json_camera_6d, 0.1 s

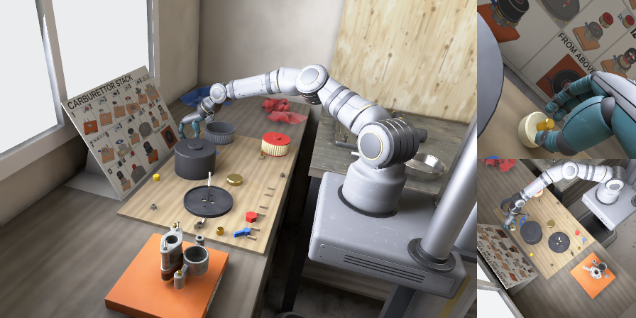R -173 -69 1220, -9 87 49, -95 -22 22, 23, tips 13 22 104, 20 58 106, 5 57 105. Base. Camera 1430, 9 -87 -49
{"arm": {"position": [-0.173, -0.069, 1.220], "rotation": [-0.297, 0.450, -0.842, -0.951, -0.220, 0.217], "gripper": 0.023, "thumb": [0.013, 0.022, 0.104], "index": [0.020, 0.058, 0.106], "middle": [0.005, 0.057, 0.105]}, "base": [0.000, 0.000, 0.000]}

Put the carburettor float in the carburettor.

{"arm": {"position": [-0.173, -0.068, 1.221], "rotation": [-0.297, 0.450, -0.842, -0.951, -0.220, 0.218], "gripper": 0.019, "thumb": [0.013, 0.025, 0.104], "index": [0.020, 0.054, 0.106], "middle": [0.005, 0.054, 0.105]}, "base": [0.000, 0.000, 0.001]}
